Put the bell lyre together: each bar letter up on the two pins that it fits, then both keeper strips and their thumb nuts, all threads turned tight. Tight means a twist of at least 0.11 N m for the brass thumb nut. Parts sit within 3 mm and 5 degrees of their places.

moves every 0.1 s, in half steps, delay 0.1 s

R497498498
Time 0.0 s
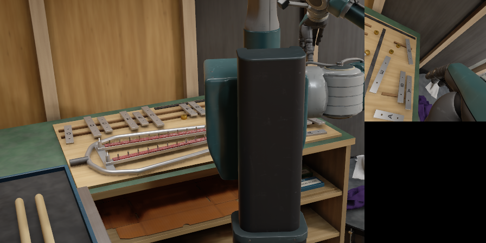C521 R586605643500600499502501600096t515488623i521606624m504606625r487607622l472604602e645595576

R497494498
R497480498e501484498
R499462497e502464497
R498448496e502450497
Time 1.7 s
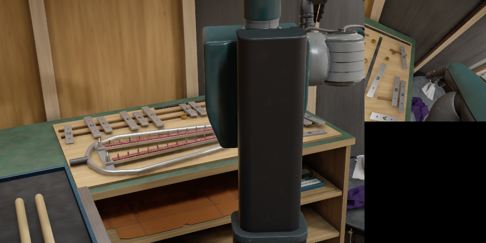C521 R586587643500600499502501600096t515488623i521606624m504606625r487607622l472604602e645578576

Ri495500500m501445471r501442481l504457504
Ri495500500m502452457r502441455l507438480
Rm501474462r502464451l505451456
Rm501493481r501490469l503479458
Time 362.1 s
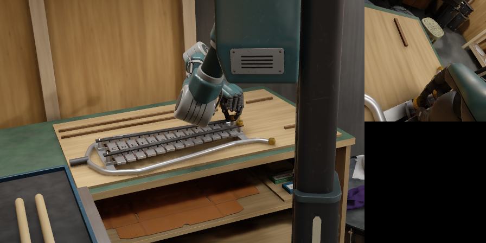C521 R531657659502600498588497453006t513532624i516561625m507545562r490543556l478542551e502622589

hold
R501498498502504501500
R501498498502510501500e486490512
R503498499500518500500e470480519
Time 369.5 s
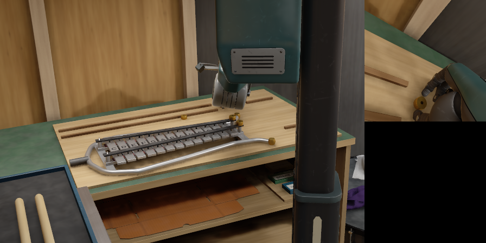C521 R527668720500600502491498600015t515526624i515568625m506544574r490540566l478539559e527621613

hold
R500498496
hold
Rt500501500i500498500
R500498496t500504500i500495500
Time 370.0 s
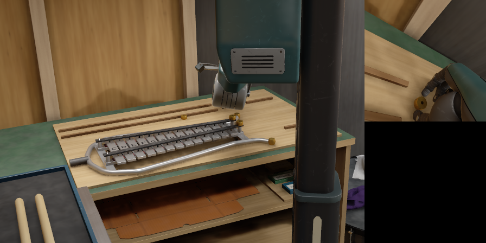C521 R527668720500600502491498600015t515526624i515568626m506544574r490540566l478539559e527621613

R499496495i500495500
Rt500504500i500494500
Rt499504500i500494500
Rt500499500i500498500
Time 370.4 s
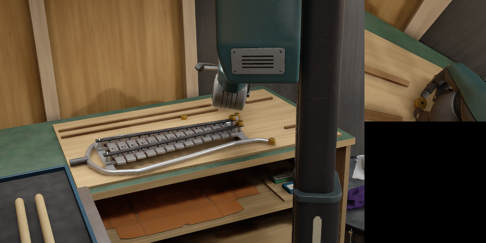C521 R527667720500600502491498600009t515529624i515563626m506544574r490540566l478539559e526621612

Rt500504499i501494498
Rt501510497i502489496m500500497r500500497l501501498
Rt501515496i502486495
Ri502488496m500500497r500500497l501500497
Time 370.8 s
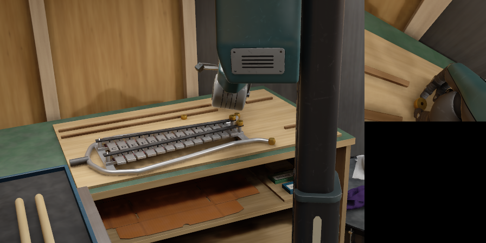C521 R527667720500600502491498600008t515529624i516560625m506544572r490540564l479540558e526621612

Rt501515496i502487496m500500497r500500497l500500498
Rm500500497l500500498
R501492498m500500497r500500497l500500498
R500476496
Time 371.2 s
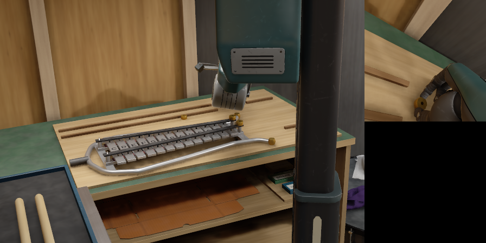C521 R527667720500600502491498600007t515530624i516561626m506544568r491540560l479540555e526621612

R499454497500498500500m500500497r500500497l500501498
R499430495500494500500
R488418486500482500500m500500497r499501498l500501498
R465426462500466500500
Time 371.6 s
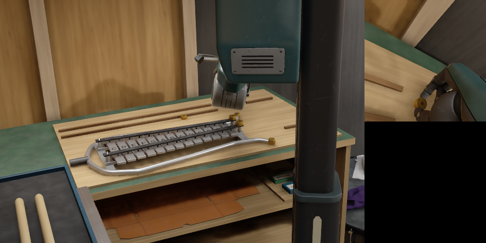C521 R526655719500600503485497599007t515530624i516561626m506544565r490540558l479541553e527621613

R443448444500450500500m500501497r500501499l500501498
R433474433499438502500
R433492433497432501500r500502499
R435500437497432501500e520506491
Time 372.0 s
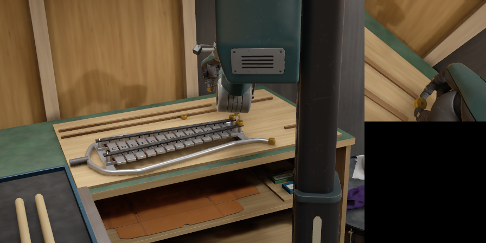C521 R515648709500600503454497589008t515530624i516561626m506545563r490541557l478542551e529623609

R435502437499432502500
R434502436499430502500
R434502436500430500500
R435500437500430500500
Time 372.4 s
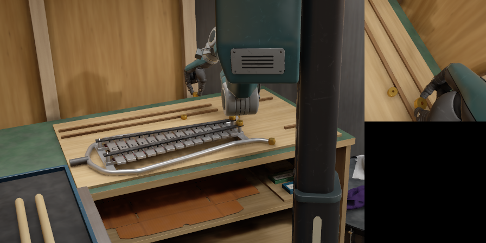C521 R500648695499600502415498552008t515530624i516561626m506545562r490543556l478542551e534624607

R435500437499432502500
R435500437497432501500e496492518
R435500437497432501500
R435500437499430502500
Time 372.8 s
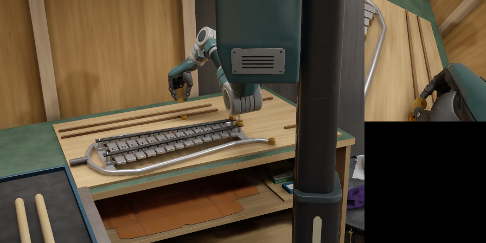C521 R488648684499600501401499514008t515530624i516561626m506545562r490543556l478542551e535623609

R435500437499430502500t502514495
R435500437500432500500
R434498439500432500500
R434498439500432500500e493472545
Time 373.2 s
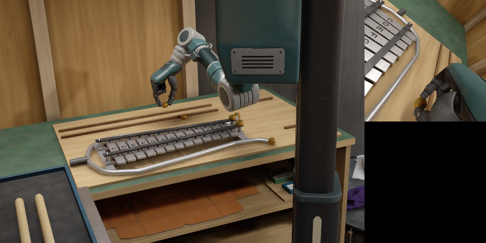C521 R475648672498600501406499467007t516531624i516561626m506545562r490543556l478542551e533621613

R434498439499432502500e506462560
R438500436497432501500e501456564
R438500436497432501500e480456560
R435500437500432500500e459454552
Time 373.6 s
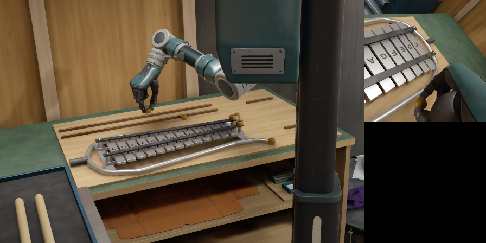C521 R462648660499600499432499427007t516531624i516561626m506545562r490543556l478542551e532615623

R435498437500432500500e449450549
R435498437499432502500e436450540
R434498436499434502500e421452529
R428498430499436502500e404460507
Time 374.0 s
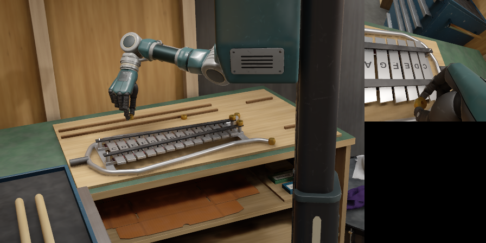C521 R448649647499600499474499404007t516531624i516561626m506545562r490543556l478542551e523606632

R424498428500446500500e401462493
R427502427500462500500e408472481
R438506441500478500500e429482475
R461516457499490502500
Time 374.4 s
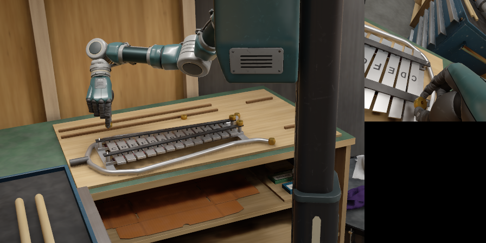C521 R432649632500600498508498400007t516531624i516561626m506545562r490543556l478542551e501598630

R480518476
R495510490
hold
hold
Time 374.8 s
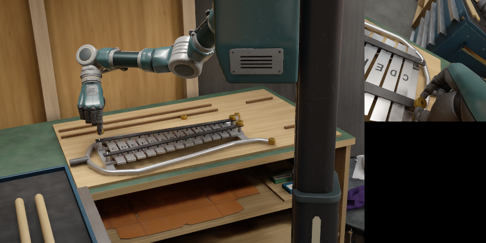C521 R429652630499600498510498400007t516531624i516561626m506545562r490543556l478542551e498598628

R500500496499500502500
R499504495496500502500
R500506493494500506500
R499506495494500506500t500513497i502485495
R500506496
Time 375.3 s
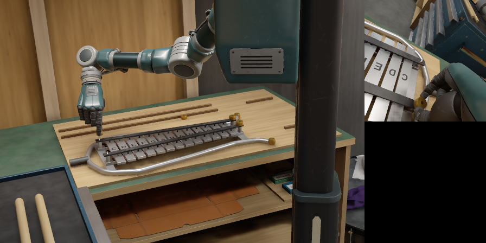C521 R428653629497600495510495401007t516531624i516561626m506545562r490543556l478542551e499599628

R499502495
R500502496
R500502496
R500502496
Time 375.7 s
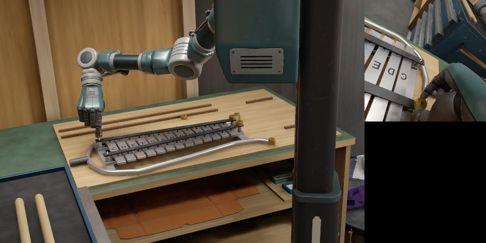C521 R427654628496600494510495401008t516530624i515561626m506545562r490543556l478542551e498599627

R500502496
R502502497
R504504498
R504506498
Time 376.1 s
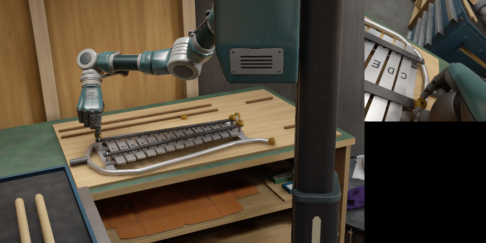C521 R427655628496600494510495401008t516530624i515561626m506545562r490543556l478542551e498599627

R502498497
hold
R504498498
hold
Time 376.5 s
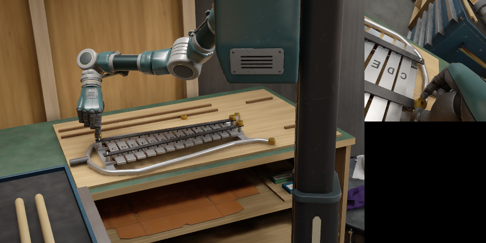C521 R427655628496600494510495401008t515530624i515561626m506545562r490543556l478542551e498599627

hold
hold
hold
R504500498
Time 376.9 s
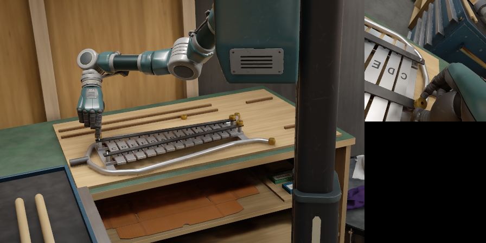C521 R427655628496600494510495401008t515530624i515561626m506545562r490543556l478542551e498599627

hold
R505500496
hold
R505502496
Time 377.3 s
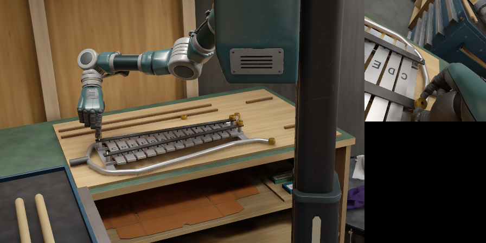C521 R428655628496600494510495401008t515530624i515561626m506545562r490543556l478542551e498600627

hold
hold
R501498498
hold
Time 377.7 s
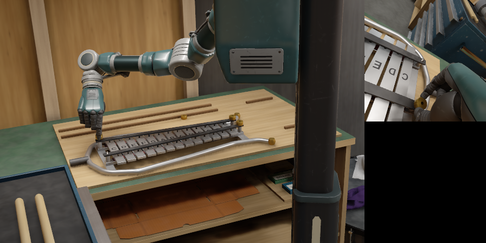C521 R428655628496600494510495401008t515530624i515561626m506545562r490543556l478542551e498600627

hold
hold
R501500498
R501502498
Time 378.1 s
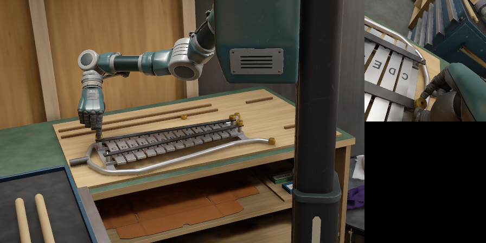C521 R428655628496600494510495401008t515530624i515561626m506545562r490543556l478542551e498600627

R502504497
R504504498
hold
R501498498
hold
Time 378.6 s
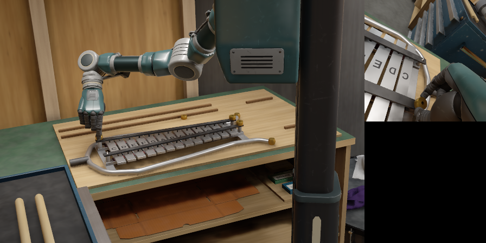C521 R428656628496600494510495401007t515531624i515561626m506545562r490543556l478542551e498600627

hold
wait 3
R501498503503500495500t500507498i501493498
R498498508507500493500t499500500i500499500
R488498512506500494500t500498500i500500499
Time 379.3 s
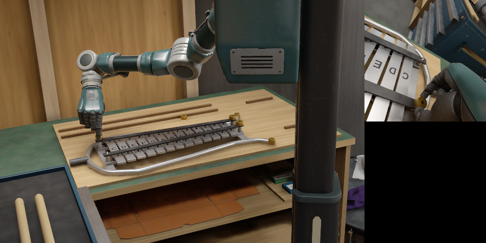C521 R428656628498600495510495401008t515532624i515563626m506545562r490543556l478542551e497599627

R480498514t500497500i500499499
R480498518t500496500i500498499
R487498525t500496500i500498499
R501498529t500498500
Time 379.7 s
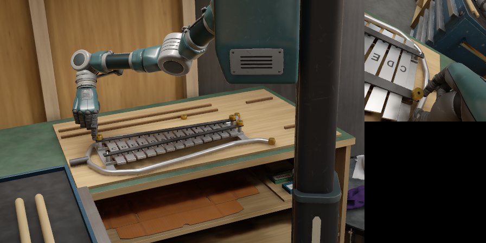C521 R424656631500600497510497401013t515528624i514568626m506545562r490543556l478542551e491595626

R517498527
R528496515
R537498504i500498500
R538498488
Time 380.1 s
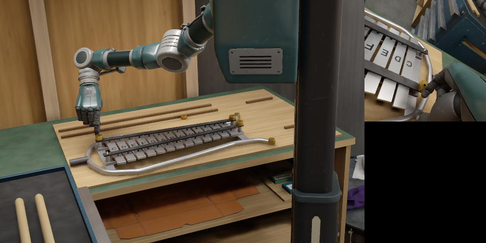C521 R426655637500600497509497400013t515527624i515564625m506545562r490543556l478542551e491593627

R529500476
R513498468i500502500
R499500467
R487500471i499504500
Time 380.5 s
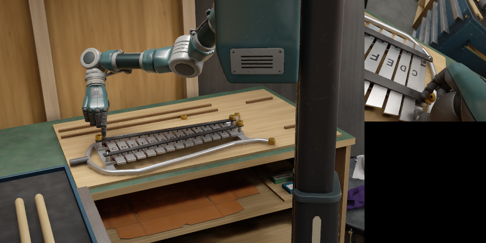C521 R431656632500600497510497400012t515527624i516562625m506545562r490543556l478542551e499599628

R476498478500500500500i499506501
R467498489i498507502
R465498500
R477498514
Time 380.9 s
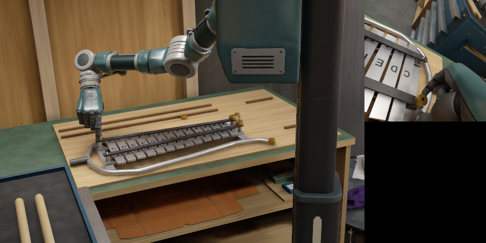C521 R425656630500600497510497401015t515527624i515569626m506545562r490543556l478542551e493597626

R490496524m500500502r500499502l500499501
R504496528i500498499m500497504r500497503l501497503
R515496525i501497499m500499507r500497503l501498505
R529498518r500499503
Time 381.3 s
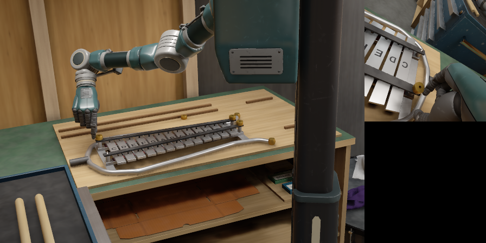C521 R423656634500600497510497401015t515527624i514570626m506543565r490540558l479540553e489593626

R538498507i501495499m500501503
R545500492
R536500475r500501501
R515500467i500502500
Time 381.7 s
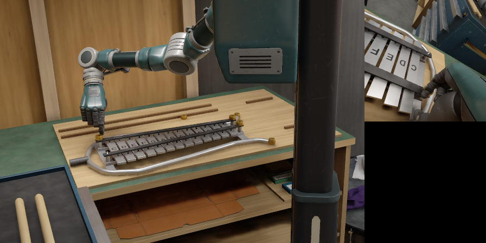C521 R430656636500600497509497400012t515527624i515564625m506544569r490540561l479540556e495596629

R498500466i499502500m500500501r500500502l500500501
R484500472m500500502l500500502
R478498479i499504501m500500502r500500502
R470498491m500500502
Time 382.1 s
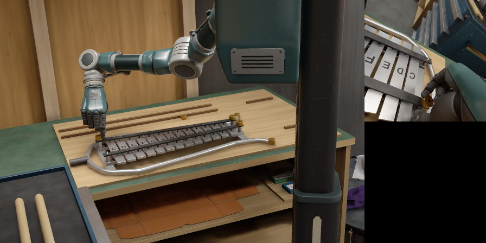C521 R430656630501600497510497401013t515527624i516565625m506544571r490540563l479540557e498599628

R468498502i499500501
R476498516
R488496523
R504498528i500497499
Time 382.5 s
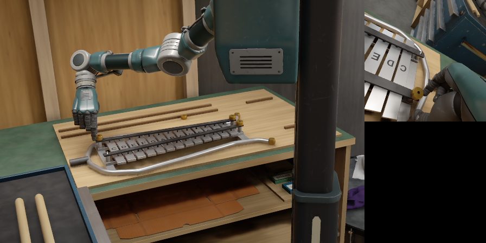C521 R424656632500600497510497401014t515527624i515569626m506543572r490541564l479540558e491595625

R515498525
R529498518i501496499
R538498507
R541498490i500499500
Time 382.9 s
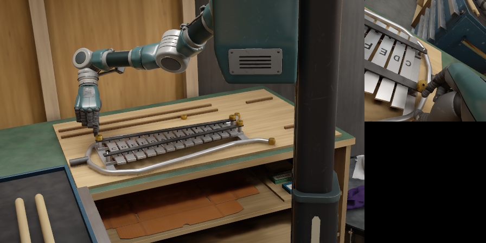C521 R426656636500600497509497400012t515527624i515564625m506544572r490541564l479540558e490593627

R532500475i500502500
R513500468i500502500
R499500467i499504501
R486498473m500500501r500500501
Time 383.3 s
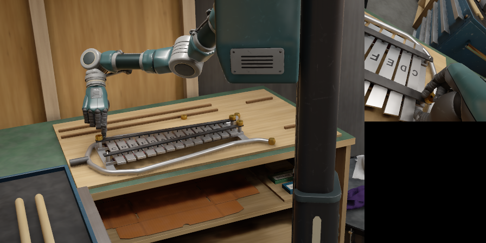C521 R431656632500600498510498400011t515527624i516563624m506544572r490541564l479540558e498599628

R476498478
R469498490i499504501
R468498502i499500500
R478498517
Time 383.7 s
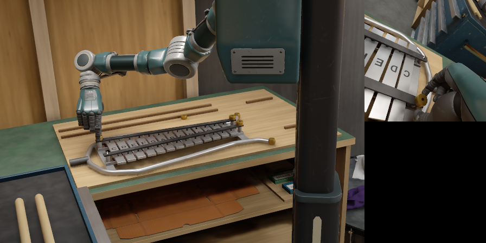C521 R426656629500600497510497401015t515527624i515569626m506544573r490541565l479540558e495598626

R488496523
R502496527i500498499
R515496525i500497499
R529498518
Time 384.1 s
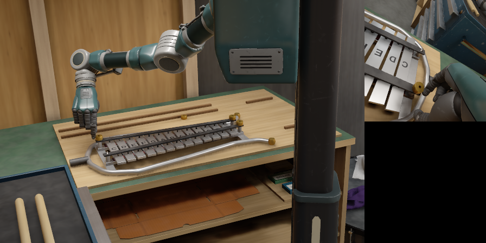C521 R423656634500600497510497401015t515527624i514569626m506544573r490541565l479540558e489593626

R538500507i500496499
R541500490i500499500
R532500475
R514498466i500502500
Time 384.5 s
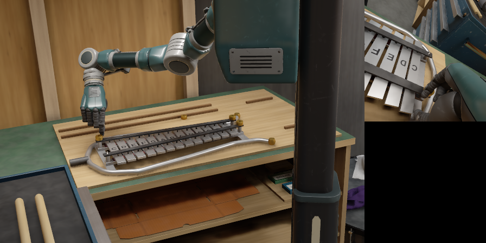C521 R430656636500600497510497400012t515527624i515563625m506544573r490541565l479540558e495596628

R498500466i499504501
R486498473
R479498478i499505501
R479498485i498505501
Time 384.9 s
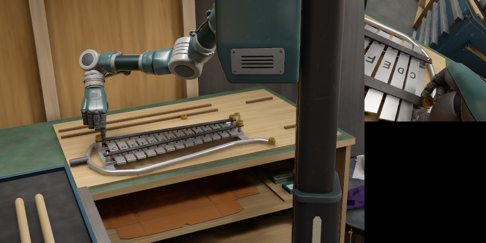C521 R430656631501600497510497401012t515527624i516564625m506544573r490541565l479540558e498599628

Ri499502500
R500498500i499500500
Ri500499500r500500501l500500501
Ri500498500m500500501
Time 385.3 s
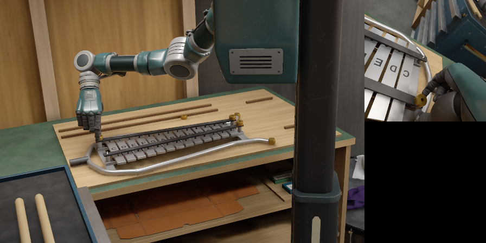C521 R427656629500600497510497401014t515527624i514568626m506544573r490540565l479540558e495599626

hold
hold
R503498499i501497499
hold
Ri501496499
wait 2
R493500503i500495499
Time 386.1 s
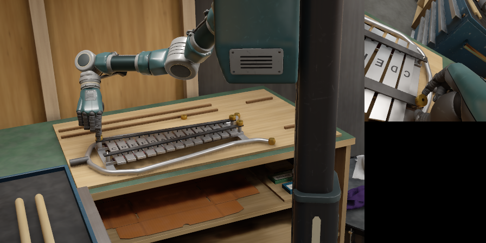C521 R427656629500600497510497401014t515527624i515568626m506544574r490540565l478540559e496599626

R482498506
R479498515i501494499
R485498524i501493499
R500498531i501492499
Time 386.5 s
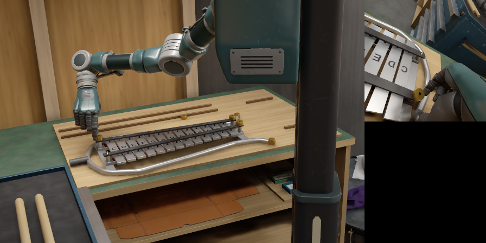C521 R424656631500600497510497401015t515527624i515569626m506544574r490540565l478540559e491596625

R515498530i501492499
R530498520i501493499
R537498504
R533498488i500503500
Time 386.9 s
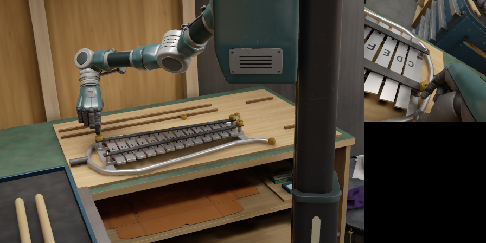C521 R428656637500600497510497400010t515527624i516561625m506544574r490540565l478540559e493595628

R525498475i499505501
R513500468l500499501
R501498468i499504501
R487498471
